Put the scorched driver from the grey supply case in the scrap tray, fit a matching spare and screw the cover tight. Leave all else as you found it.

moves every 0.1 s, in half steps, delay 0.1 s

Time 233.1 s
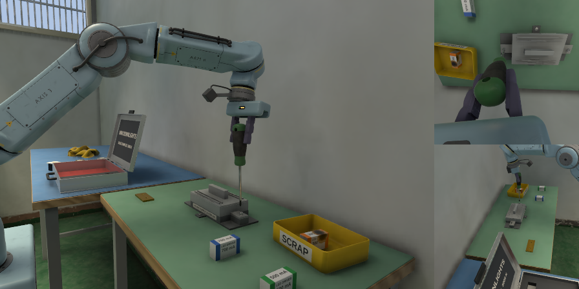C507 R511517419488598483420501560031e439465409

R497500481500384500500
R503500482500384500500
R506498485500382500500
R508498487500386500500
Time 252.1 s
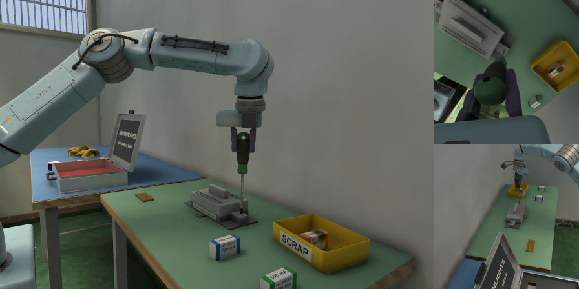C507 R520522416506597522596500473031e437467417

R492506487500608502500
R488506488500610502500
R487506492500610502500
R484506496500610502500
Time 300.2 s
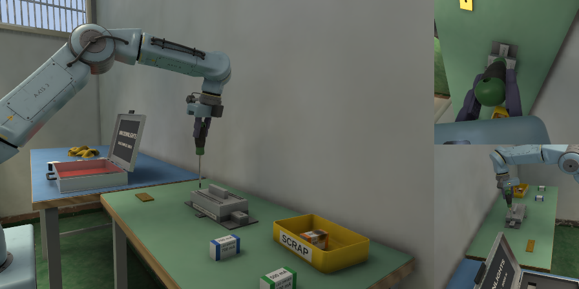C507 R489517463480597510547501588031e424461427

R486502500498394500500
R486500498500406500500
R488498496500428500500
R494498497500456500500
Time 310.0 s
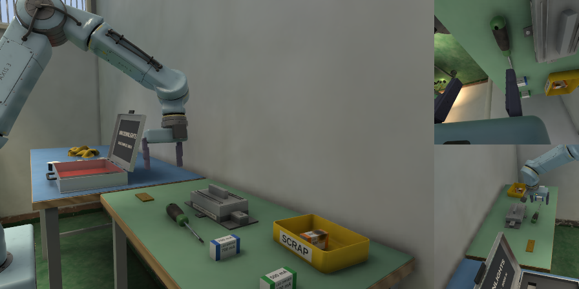C507 R475534427508598484588500547072e400446419

done
